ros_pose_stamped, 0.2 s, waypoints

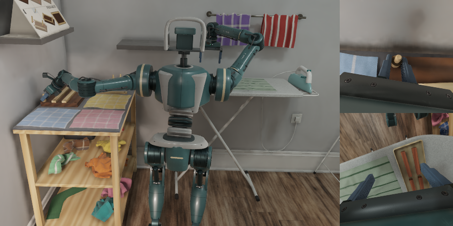R 389 -150 251, 0 0 -100, 0 100 0, 110. L 70 821 46, 5 71 -70, 100 -8 -1, 22. Base. Camera -1487 -74 660, 92 8 -39, 10 -99 3
right_pose: {position: {x: 0.3885, y: -0.1499, z: 0.2512}, orientation: {x: 0.000, y: -1.000, z: 0.000, w: 0.000}}
right_gripper: {position: 0.1100}
left_pose: {position: {x: 0.0700, y: 0.8209, z: 0.0461}, orientation: {x: -0.678, y: -0.625, z: -0.282, w: 0.264}}
left_gripper: {position: 0.0223}
base: {forward: 0.0000, left: 0.0000, turn_left: 0.000}

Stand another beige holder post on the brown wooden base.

right_pose: {position: {x: 0.3886, y: -0.1497, z: 0.2512}, orientation: {x: 0.000, y: -1.000, z: 0.000, w: 0.000}}
left_pose: {position: {x: 0.0700, y: 0.8209, z: 0.0482}, orientation: {x: -0.679, y: -0.626, z: -0.278, w: 0.262}}
left_gripper: {position: 0.0114}
base: {forward: 0.0000, left: 0.0001, turn_left: 0.000}
